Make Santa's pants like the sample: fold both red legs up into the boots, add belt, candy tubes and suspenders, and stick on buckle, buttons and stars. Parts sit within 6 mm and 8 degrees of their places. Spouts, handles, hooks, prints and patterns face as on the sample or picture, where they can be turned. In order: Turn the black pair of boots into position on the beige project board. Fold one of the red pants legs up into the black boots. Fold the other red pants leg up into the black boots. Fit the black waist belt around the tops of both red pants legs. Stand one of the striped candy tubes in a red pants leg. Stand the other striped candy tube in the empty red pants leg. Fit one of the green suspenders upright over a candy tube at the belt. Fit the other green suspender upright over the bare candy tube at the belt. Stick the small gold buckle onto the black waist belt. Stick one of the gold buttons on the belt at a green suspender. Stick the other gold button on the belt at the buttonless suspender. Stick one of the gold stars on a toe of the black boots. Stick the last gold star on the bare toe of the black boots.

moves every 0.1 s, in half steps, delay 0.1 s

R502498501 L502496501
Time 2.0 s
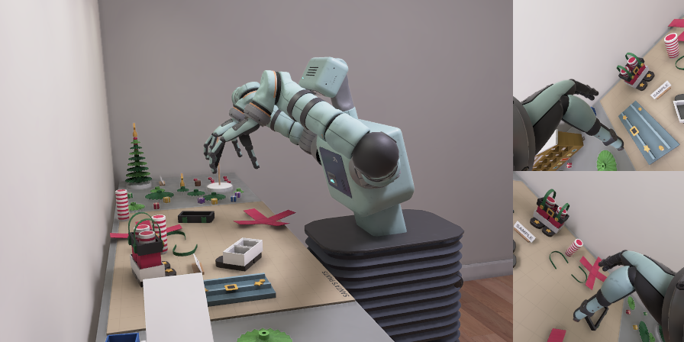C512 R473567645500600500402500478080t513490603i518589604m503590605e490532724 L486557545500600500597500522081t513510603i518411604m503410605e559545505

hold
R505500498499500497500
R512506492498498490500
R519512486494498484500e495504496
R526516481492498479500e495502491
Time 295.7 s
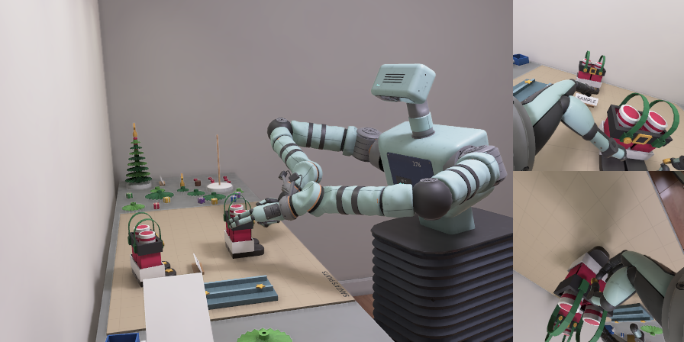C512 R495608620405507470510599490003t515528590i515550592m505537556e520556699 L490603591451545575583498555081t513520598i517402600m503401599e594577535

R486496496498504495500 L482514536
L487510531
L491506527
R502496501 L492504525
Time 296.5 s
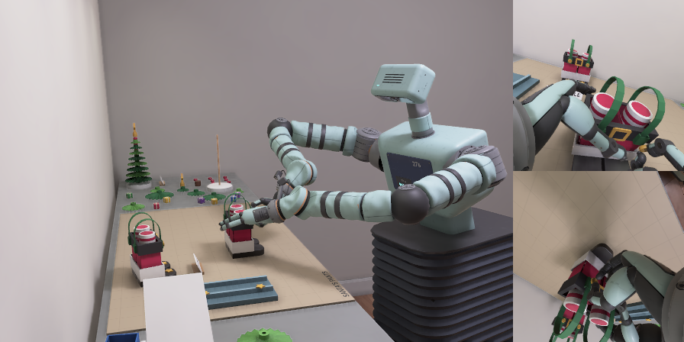C512 R492609620404509472513598489003t515528590i515550592m505537556e520556699 L484608603452546575583498555081t513520598i517402600m503401599e587582543

L504496500
hold
hold
hold
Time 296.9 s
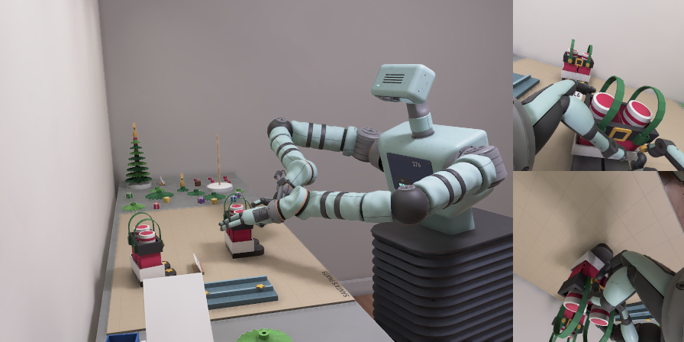C512 R492608620404509472513599489003t515528590i515550592m505537556e520556699 L484608602452545575583498555081t513520598i517402600m503401599e587582543

L504498500
hold
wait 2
Lt500495503i500514505m500504503
Lt500489506i500519505m500510506
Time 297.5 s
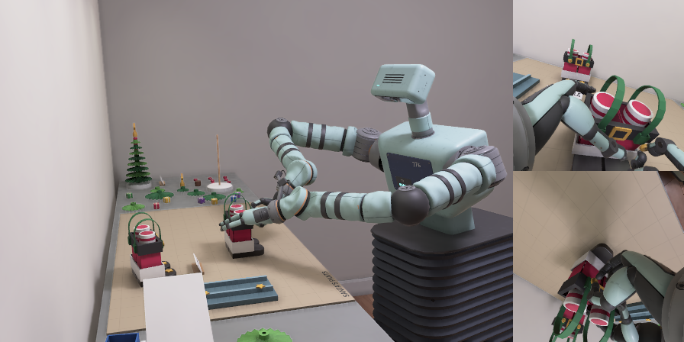C512 R492608620404509472513599489003t515528590i515550592m505537556e520556699 L485608602452545575583498555081t513519599i517410604m503403601e587582543

Li500517504m500511506
Lt500491503i500498499m500512503
Lt500490502m500511501
Lt500501500i500495500m500501500
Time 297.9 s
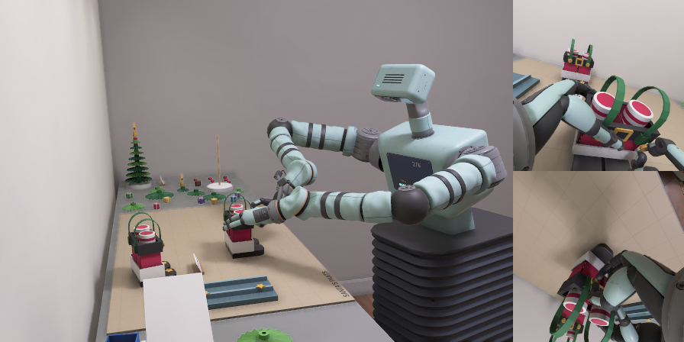C512 R492608620404509472513599489003t515528590i515550592m505537556e520556699 L485608602452545575583498555080t513508604i517414605m503416605e587582543

Lt500499500i500508501
Lt500491502i500517501m500502500
Lt500485503i500516500m500506500
Lt500483504i500509500
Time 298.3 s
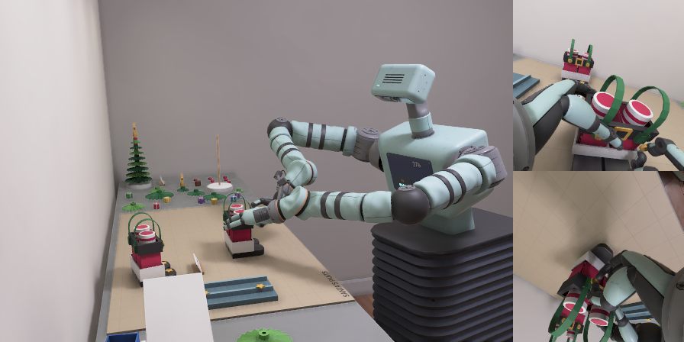C512 R492608620404509472513599489003t515528590i515550592m505537556e520556699 L485608602452545575584498555077t513509603i518421605m503417605e587582543

Lt500487503m500503500
Lt500488503
hold
hold
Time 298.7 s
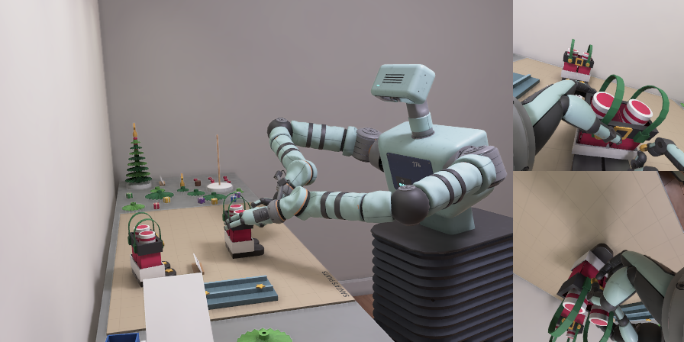C512 R492608620404509472513599489003t515528590i515550592m505537556e520556699 L485608602452546575583498555072t513504605i518421605m503418605e587582543

R500496500
R496496498
R494498498
R494498498
R494496498
